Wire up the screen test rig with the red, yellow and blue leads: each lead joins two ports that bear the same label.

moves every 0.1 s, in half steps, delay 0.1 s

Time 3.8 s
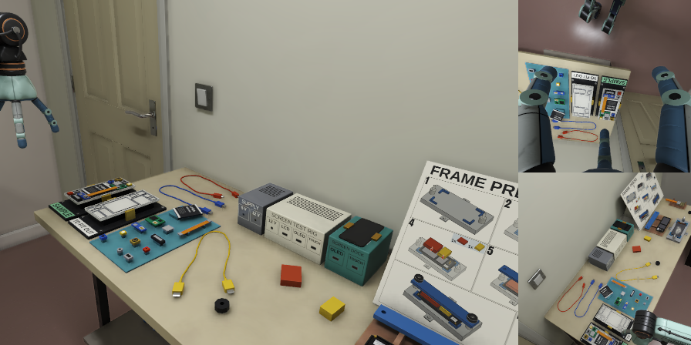C522 R353570469500600500450500587142t500418647i571541647m429541647e317532395

hold
B502498501
B508494505
B515489510
B523483515
B530478519
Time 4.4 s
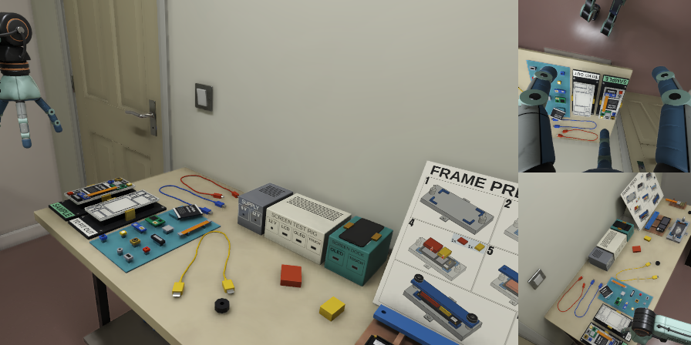C522 R358570470500600500448500585142t500418647i571541647m429541647e324532394

B536474522
B540471525
B544468528
B547466530
B548466531
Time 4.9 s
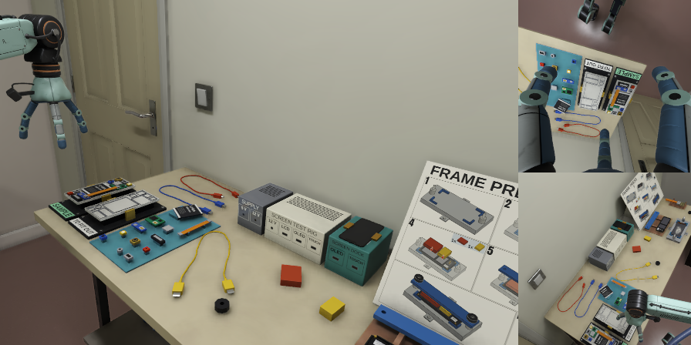C522 R378570471500600500439500580142t500418647i571541647m429541647e352532393

B547467530
B545468529
B543469527
B539472525
B534475522
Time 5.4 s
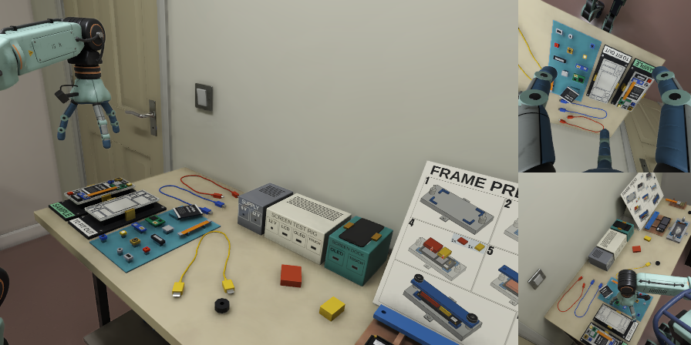C522 R400570476500600500431500573142t500418647i571541647m429541647e382532395

B528480517
B521485513
B514490509
B506495504
hold
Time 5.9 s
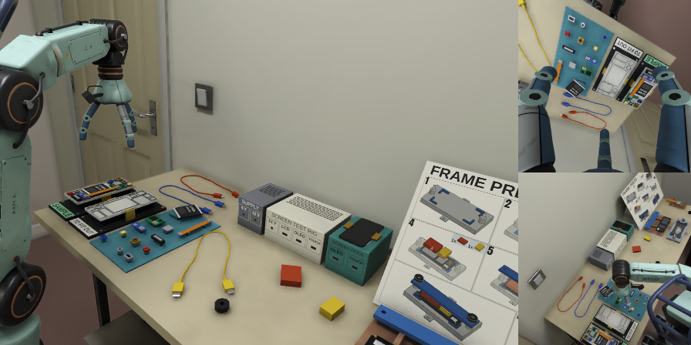C522 R409570479500600500428500569142t500418647i571541647m429541647e394532397

hold
hold
hold
hold
hold
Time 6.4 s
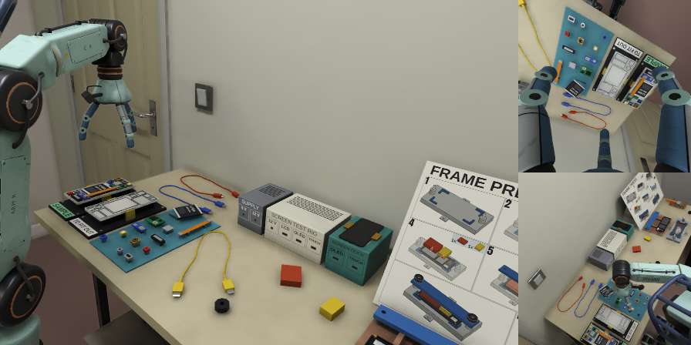C522 R408570479500600500428500570142t500418647i571541647m429541647e394532397

hold
R500492500e500494500
R500478500e498480500
R500464500e496466501
R500454500e496460503
R500448500e499460504
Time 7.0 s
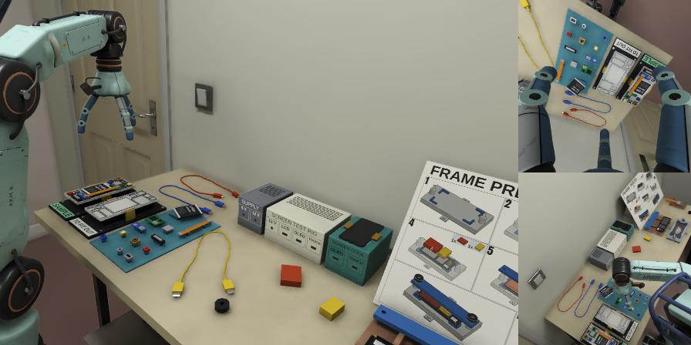C522 R408562479500600500428500570142t500418647i571541647m429541647e394525398

R500456500e498462502
R500462502e498462500
R500460502e498460500
R502460500e498458500
R502464500e497458496
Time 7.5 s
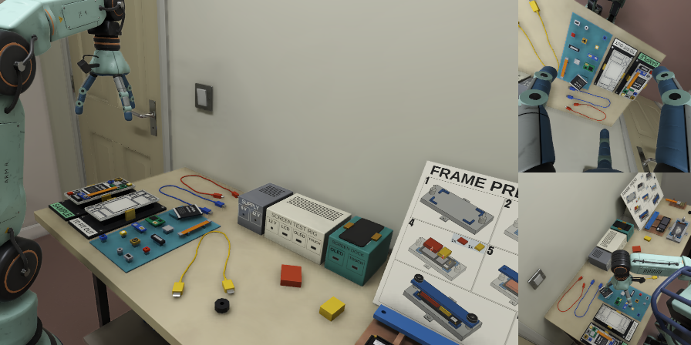C522 R408550479500600500428500570142t500418647i571541647m429541647e393515398

R500476500e497460494
hold
hold
hold
hold
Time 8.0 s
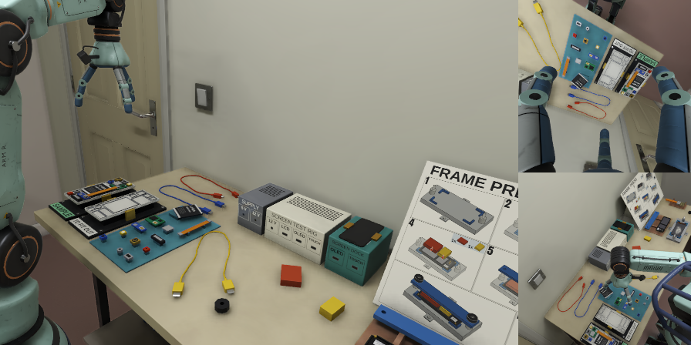C522 R408547479500600500428500570142t500418647i571541647m429541647e393509398

hold
Rt500498498i499500499m501500499
Rt500509503i488493504m512493504
Rt500522507i485491505m515491505
Rt500522506i485491504m515491504
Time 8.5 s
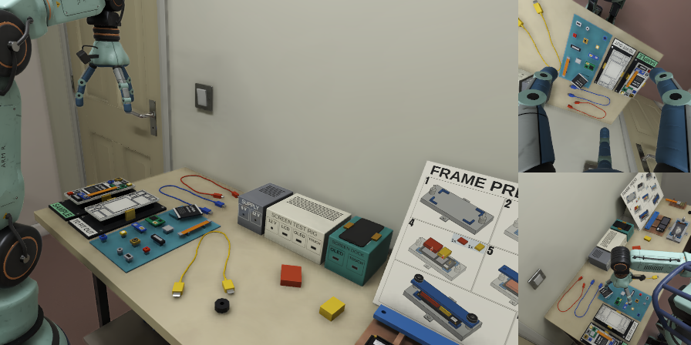C522 R408547479500600500428500570128t500427650i562536650m438536650e393509398

R500500500t500524504i485491503m515491503
Rt500528500i485491502m515491502
Rt500529497i485491501m515491501
Rt500528495i486492500m514492500
Rt500527491i489494499m511494499
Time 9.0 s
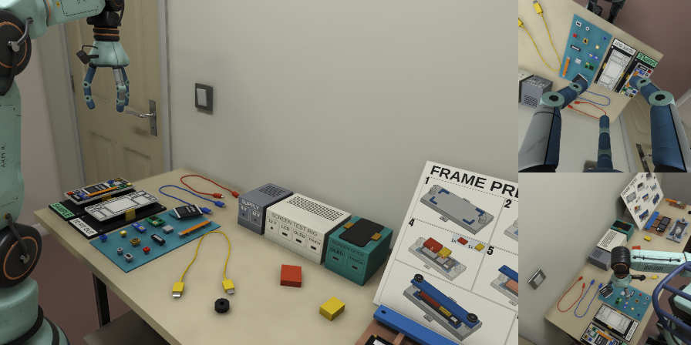C522 R408547479500600500428500570064t500471650i540523653m460523653e393509398

Rt500526488i492496498m508496498
Rt500524486i494497498m506497498
Rt500522484i495497498m505497498
R502502500500502500500t500519483i495497497m505497497
R510508497500512500500t500516485i495497498m505497498
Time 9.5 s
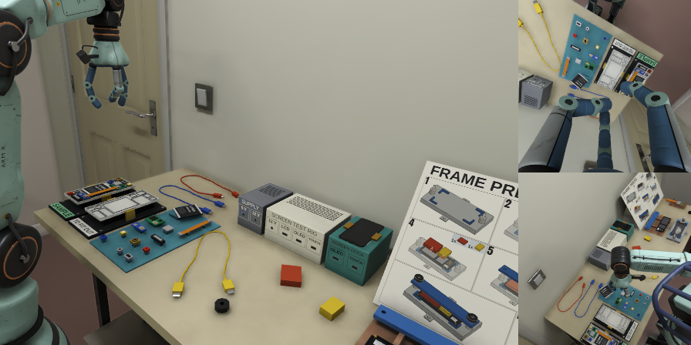C522 R409547479500600500429500570035t500509628i529517649m471517649e393509398

R520518497500524502500t500513486i496497497m504497497
R535532505496540503500t500512482
R550546509492558503500t500509488
R561558499494572503500t500505492
R570564479500582502500t500501495
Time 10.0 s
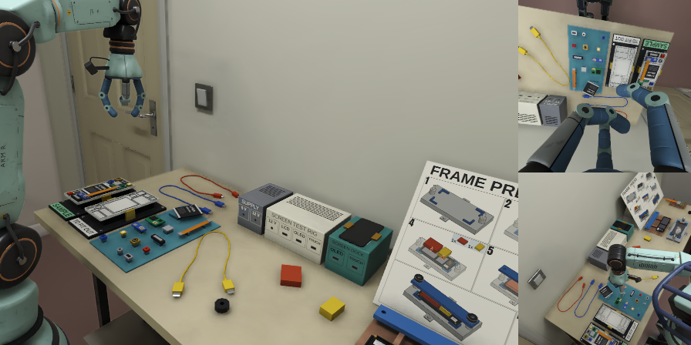C522 R419558479496600497466502594040t500527607i525514647m475514647e393510400

R573564462504586501500t500500497
R574564454506588499500t500500497
R576564456504588497500t500500496
R577566458502588498500t500500496
R576566456501588496500t500500496
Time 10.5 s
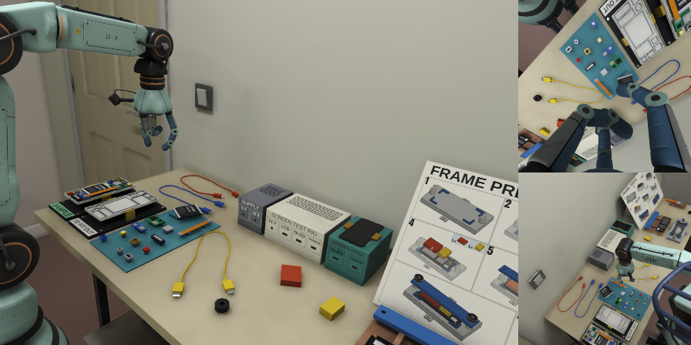C522 R440576468496600504547499588040t500527601i525514646m475514646e391509397

R575566448503588493500t500500498
R574564442502588490500
R572562438502588488500t500500501
R568560439502588486500
R564560440501586482500t500501502
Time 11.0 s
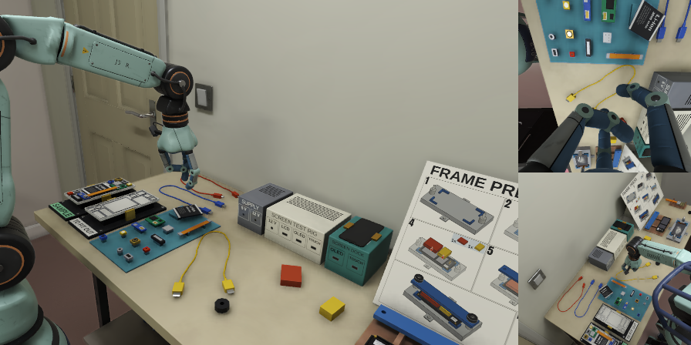C522 R460594453508600505597491522040t500527600i525514646m475514646e390509398

R561558438499584478500
R557556437496584476500t500501502
R557554439490586477500
R560552442486584478500t500500501
R563556446483584480500
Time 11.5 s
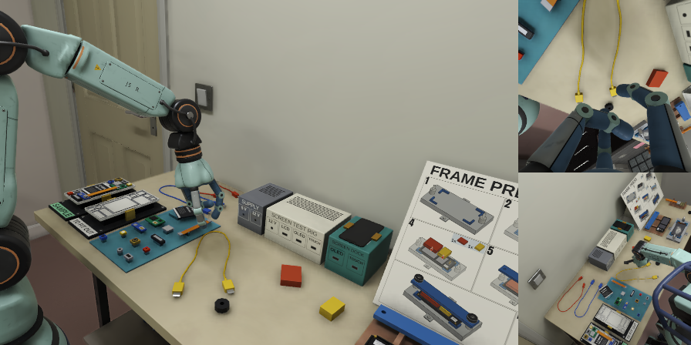C522 R477609435524596485580471447041t500529602i525514646m475514646e397511403

R561558450481582483500
R554556457479570485500
R541552465482552489500
R523544478487530494500
R509534491493514497500
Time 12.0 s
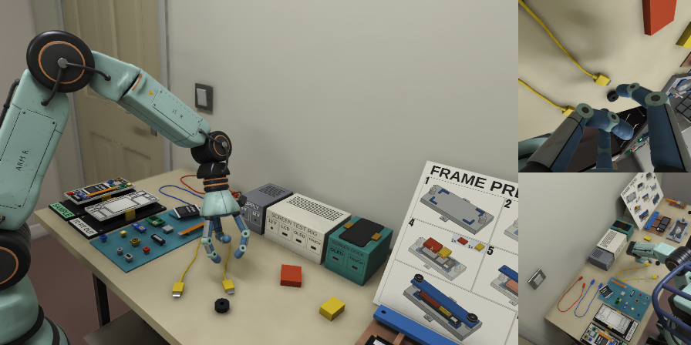C522 R489624423518589458536454419041t500528602i525514646m475514646e417518414

R502518498
hold
R500500502
hold
hold
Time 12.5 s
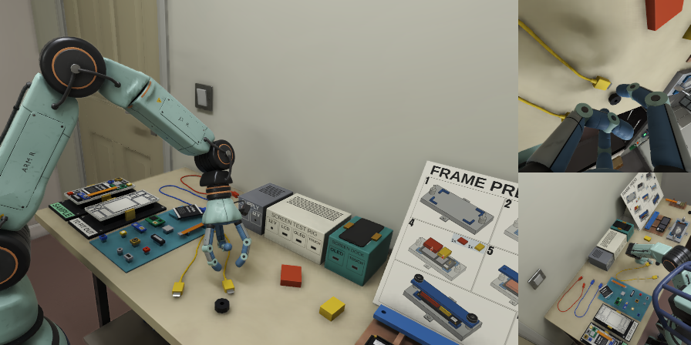C522 R490626423518588457534453418041t500528602i525514646m475514646e418519415

hold
R500512502500502500500
R503526504500504500500
R503538506500504500500
R503542506500504500500
R503538504
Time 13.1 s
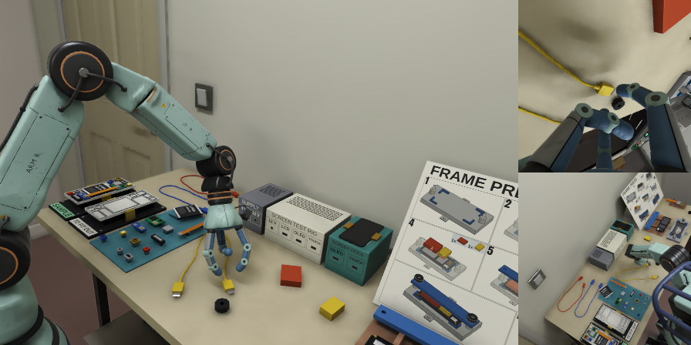C522 R490632424517588456532453418041t500529602i525514646m475514646e423522418

R500526502500502500500
R500514500
R500504500
hold
hold
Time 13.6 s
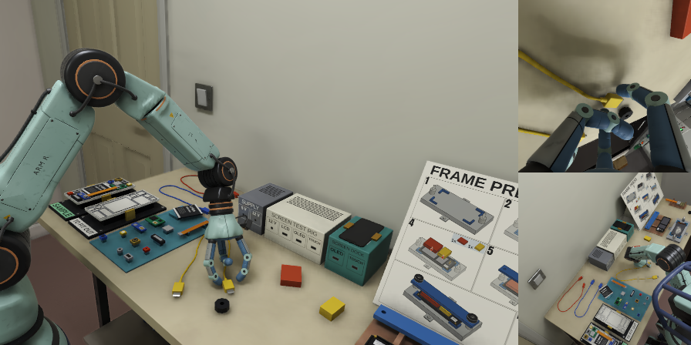C522 R490637424516588456530453417041t500529602i525514646m475514646e425524419

hold
hold
R497504496
R497506494
hold
hold
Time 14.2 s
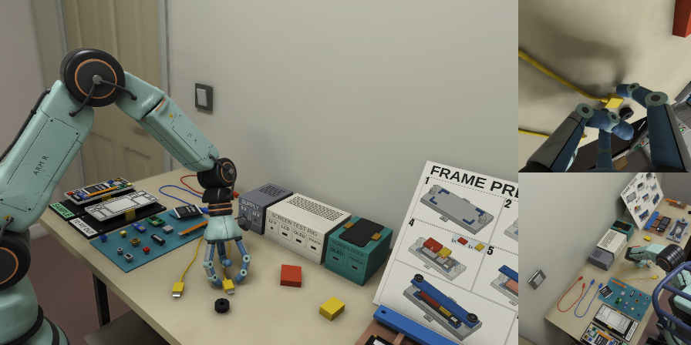C522 R490638423516588456530453417041t500528602i525514646m475514646e425524419

hold
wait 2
Ri492496500m508496500
Ri490495499m510495499
Ri486493494m514493494
Ri487492493m513492493
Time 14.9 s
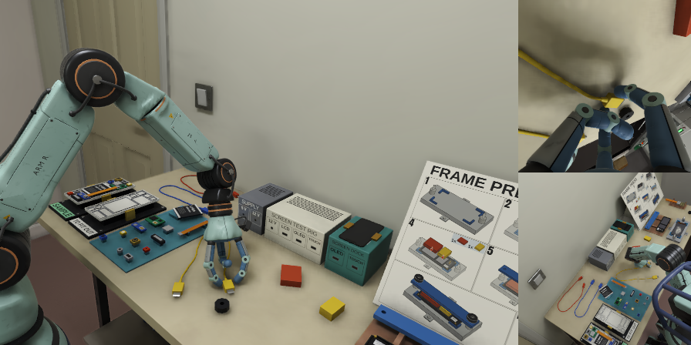C522 R490638423516588456531453417031t500528602i518510646m482510646e425524419

Ri486493493m513493493
Ri485496493m515496493
Ri485499493m515498493
hold
hold
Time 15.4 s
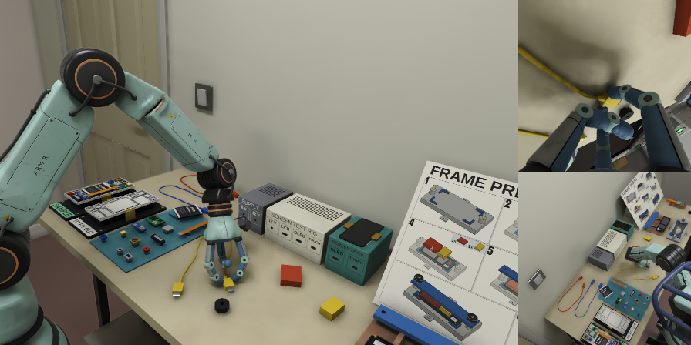C522 R490638423516588456531453417026t500528602i516505644m483506644e425524419

R500486500
R500468500
R502446502500496500500
R505432503500486500500
R516430512500460500500
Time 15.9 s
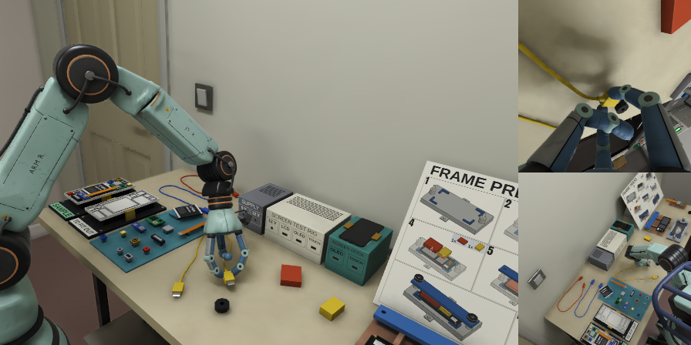C522 R490629424517588456533453418026t500529602i516505644m483506644e419520416

R527442518500434500500
R533466519500422500500
R536486521500416500500
R536498521500414500500
R535500519500416498500
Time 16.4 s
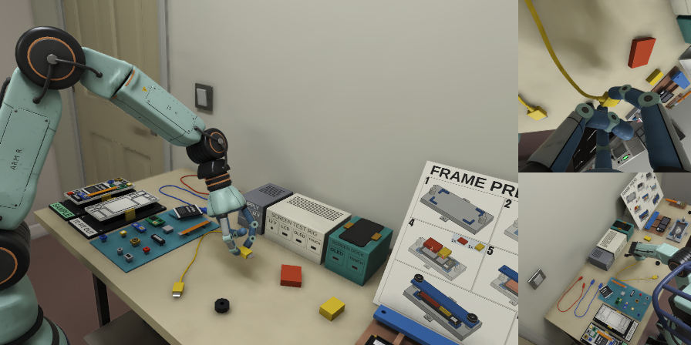C522 R499619429540589476577454456026t500528602i516505644m483506644e410515410

R533500517500424498500
R531500516500430500500
R530500514500434500500
R528500514500438500500
R528500512500440500500
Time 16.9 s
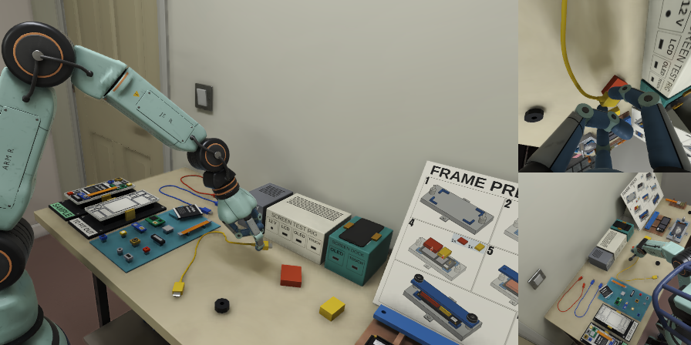C522 R508619435546588507587453513026t500528602i516505644m483506644e412515407

R531502516500436500500
R536504521500432500500
R538508525500434500500
R541516532500446500500
R540522538500460500500
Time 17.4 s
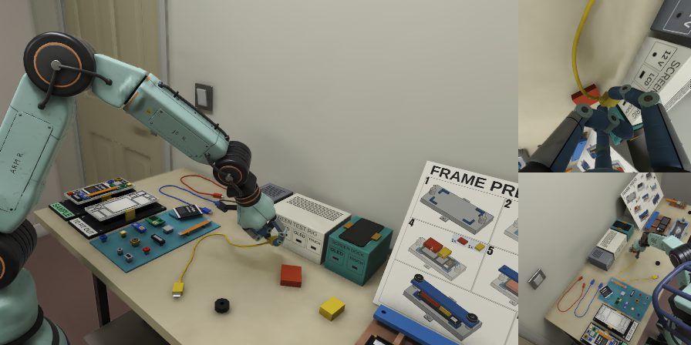C522 R517620441534589531565454560026t500528602i516505644m483506644e425520407

R531522534502478498500
R520518523502492498500
hold
R500502502500500500500
hold
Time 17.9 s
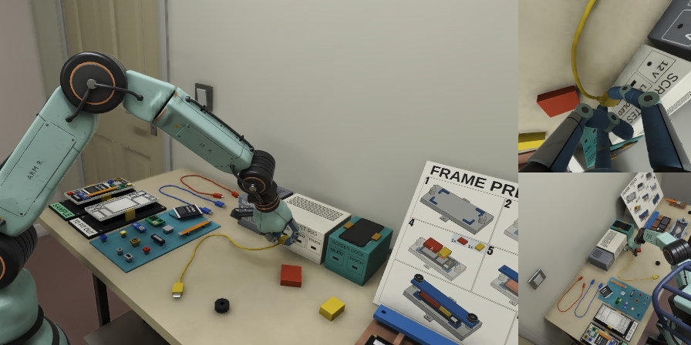C522 R523624447530588536556453568026t500529602i516505644m483506644e431525409

hold
hold
hold
R504502501
R508504501500502498500
R512508502
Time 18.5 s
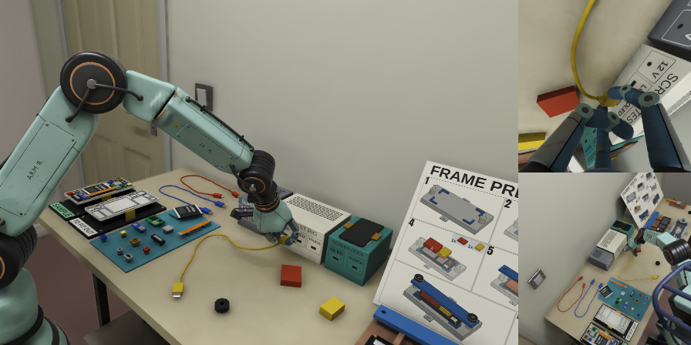C522 R523625448530588536556453568026t500528602i516505644m483506644e432525409

R512510502500502498500
R514510502502502498500
R515506504502502498500
R513506504
R511506504
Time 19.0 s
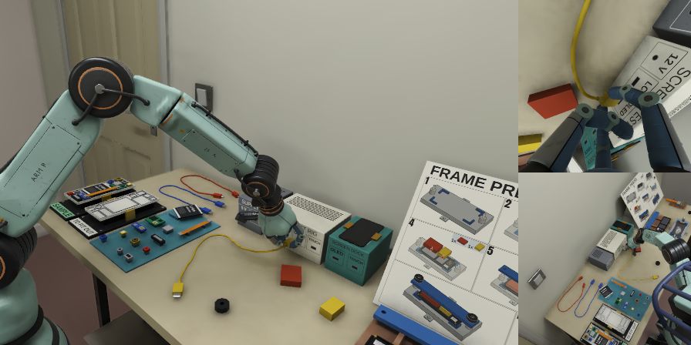C522 R527627448532587536556452567026t500528602i516505644m483506644e435527410

R509506503
R509504503
R507502505
R507500507
R507500509
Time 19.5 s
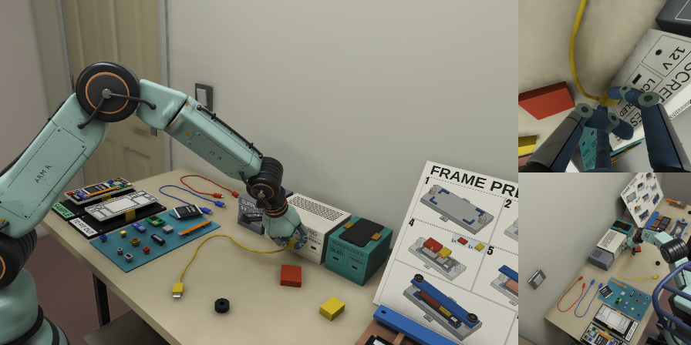C522 R529628449532588536556452567026t500528602i516505643m483505644e437529411

R508500513
R508502513
R510502513
hold
hold
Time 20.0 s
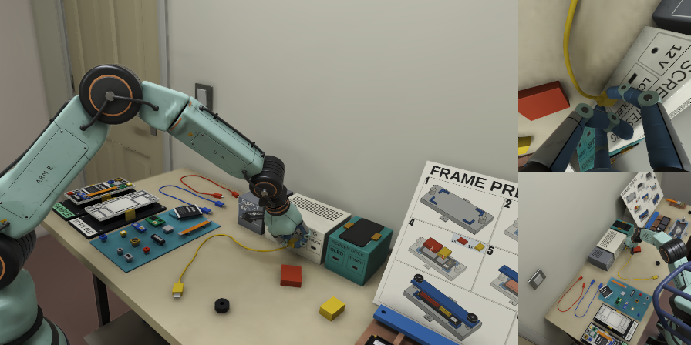C522 R531628451532588536556452567025t500528602i517502642m483501642e438530412

hold
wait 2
R510504511
R514504514
R514502514
hold
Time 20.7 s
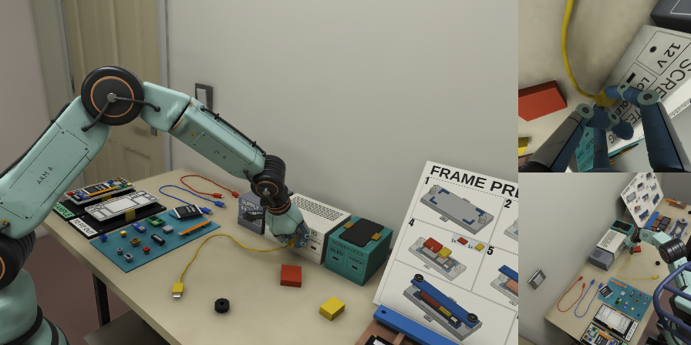C522 R531628452532588536556452567025t500528602i517499641m484498640e439530412

hold
hold
R507504507
hold
hold
R500504500
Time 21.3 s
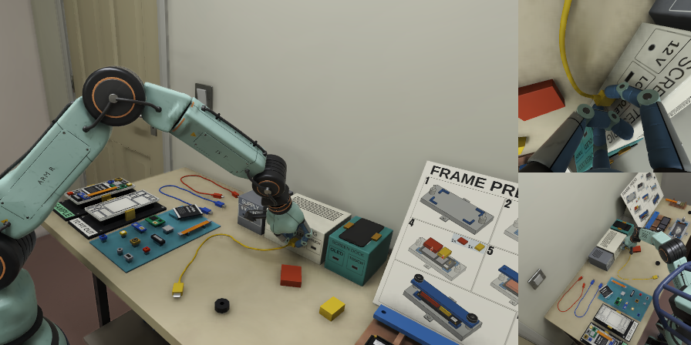C522 R532628453532588536556452567025t500528602i517499641m484497641e439530412

R495504493
R495502495
hold
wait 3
Rt500499497i506503499m494504499
hold
